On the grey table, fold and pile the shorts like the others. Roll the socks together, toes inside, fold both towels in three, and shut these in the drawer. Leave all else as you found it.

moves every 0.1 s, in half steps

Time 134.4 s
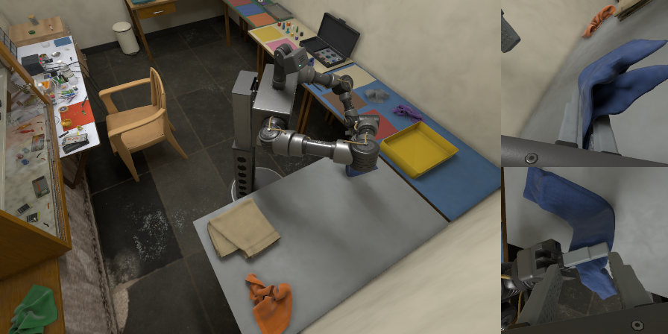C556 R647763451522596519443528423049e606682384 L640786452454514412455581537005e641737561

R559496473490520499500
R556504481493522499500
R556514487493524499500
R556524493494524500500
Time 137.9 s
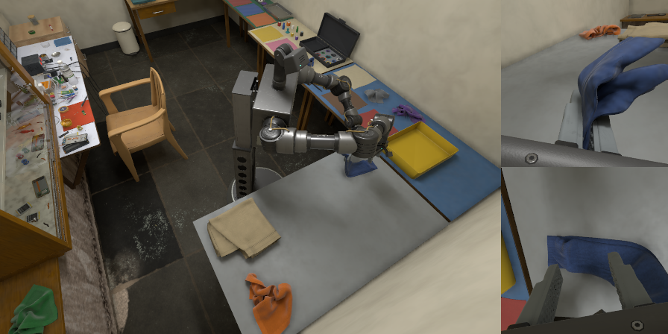C556 R674775447525597500419521445049e615691406 L640786453453514413420534549005e640740562

R486500498 L486500498 B507500506
R481500496500502500500 L480500498 B509500508
R476500494 L477500498500502500500 B510500509
R471500490500504500500e494490480 L472500495500504500500 B511500510
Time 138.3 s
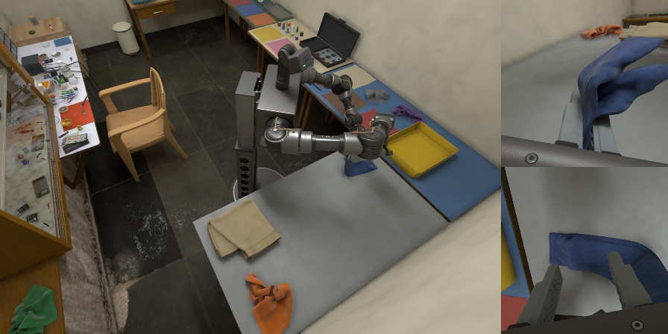C556 R674775449525597500420521444049e620690404 L641786454454514412419534548005e642740565

R467500485500504500500 L467500491500504500500 B513500512
R463500484500504500500 L463498487500504500500 B514500513
R461500483500504500500 L463500487500504500500 B515500514
R461500480499506501500 L461500486500506500500 B516500514
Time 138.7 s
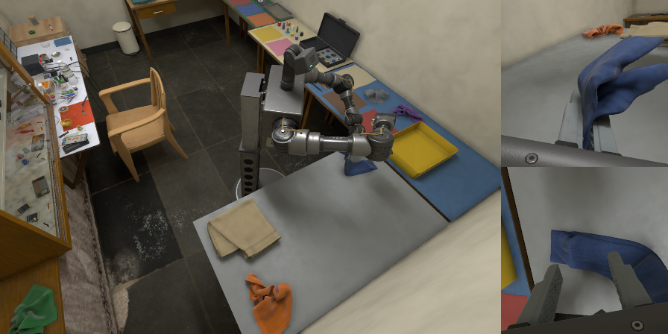C556 R675775450526597500420521443049e628689401 L641786455455514412419534547005e645740567

R458498477500506503500 L460500484500506500500 B516500514
R458500477501506501500 L460500484500506500500 B515500514
R460500476500506500500 L460500484500506500500 B515500514
R460500476500506500500 L460498484500506500500 B515500513
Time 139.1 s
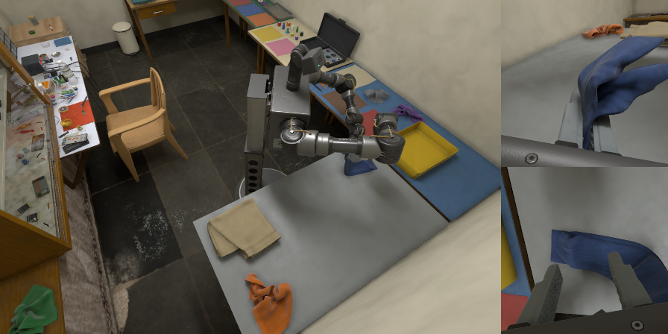C556 R675775450525597500420521443049e637688397 L641786455455514412419534547005e649740569

R464500477 L466500484501506501500 B513500511
R467500477500504500500 L468500484 B511500510
R470500480500506500500 L471498484500504500500 B510500509
R474498481 L474498487500504500500 B509500508
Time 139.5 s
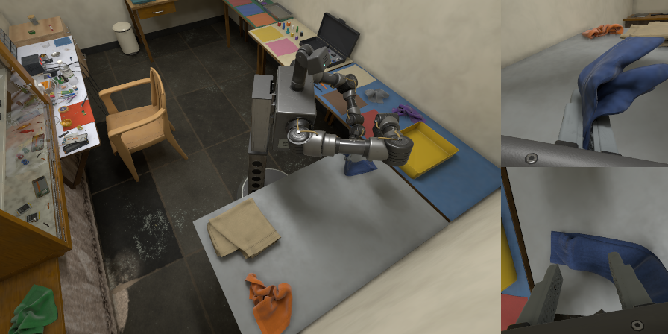C556 R675775449526597500420521444049e643688394 L641786454455514412419534547005e652741569

R480500484499504501500 L481500488500504500500 B507500506
R488500486 L487500490500504500500 B504500504
R491500489500502500500 L491500492
R493498490500502500500 L493498493500502500500
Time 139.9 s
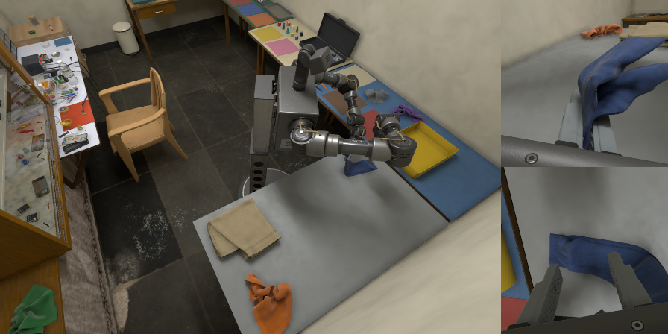C556 R675775448525597500420521444049e645688393 L641787453454514413419534548005e653741568

R494498492500502500500 L496498493
R497500494
hold
hold
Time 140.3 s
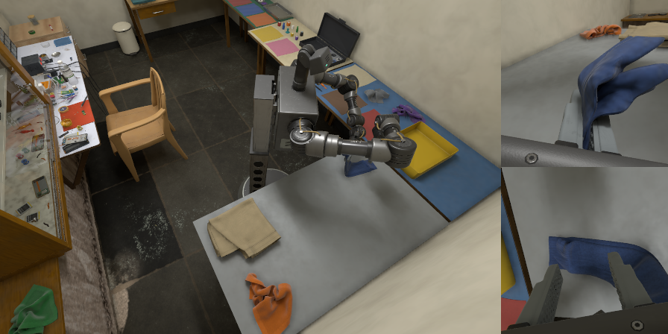C556 R674775447525597500419521445049e645688392 L640786452453514413420534549005e653741567

hold
hold
hold
hold
hold
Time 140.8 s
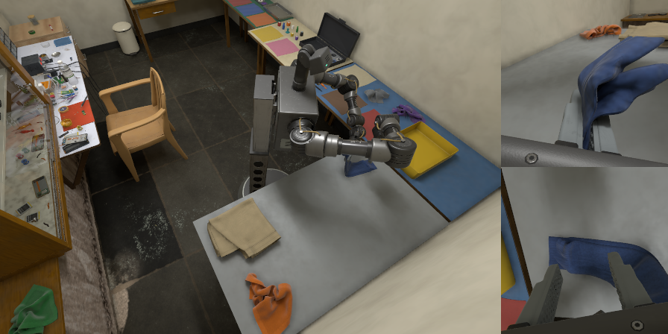C556 R674775447525597500419521445049e645688392 L640786452453514413420534549005e653741567

R507506510500502503495e503492514
R516512521500506506500e508488532
R529522533500510508500e516504548
R535530541502512510500e519520553
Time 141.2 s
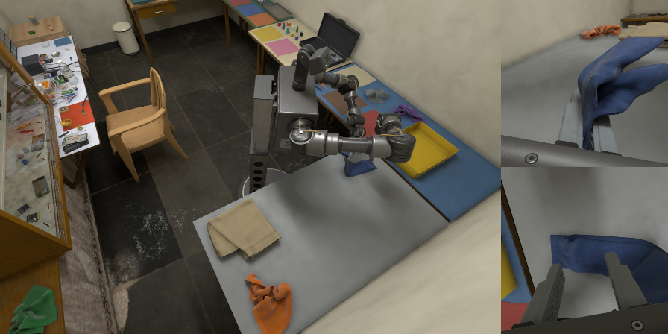C556 R678778452520598499416517449044e647687397 L640786452453514413420534549005e653741567

R537540543503514511500e520532557
R532542539503514511500
R529544533502514513500
R526546530502514513500
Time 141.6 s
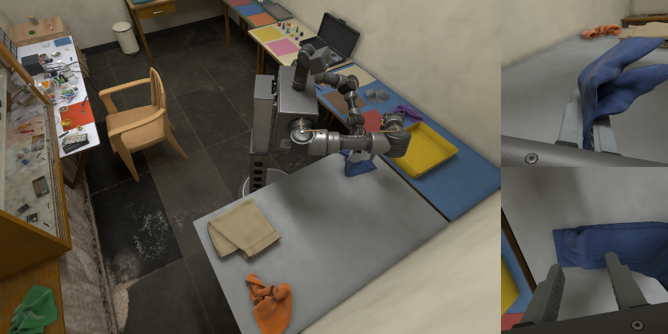C556 R684787459511599499410510458044e650694409 L640786452453514413420534549005e653741567

R523550528503512511500
R519554523503510511500
R516558518502508510500
R515558517500508508500
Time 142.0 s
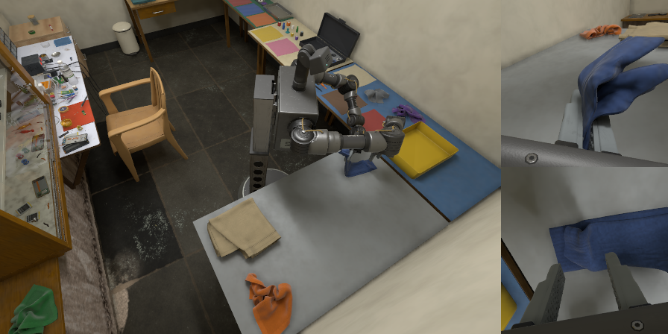C556 R688798464503600499407503464044e652703419 L640786452453514413420534549005e653741567

R510550512502506507500
R506538508502504504500
R503522503
hold
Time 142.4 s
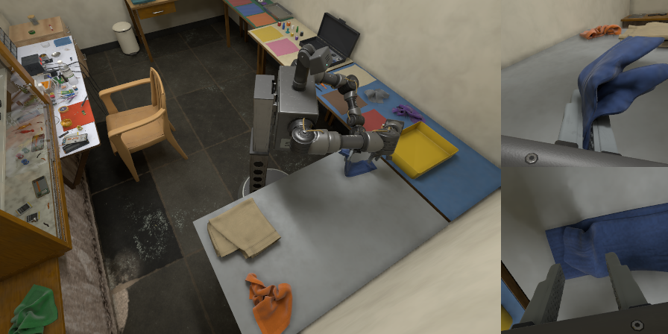C556 R689805465500600500406500467044e652710424 L640786452453514413420534549005e653741567

R499500499500500500500
hold
hold
R501508501
R501518501
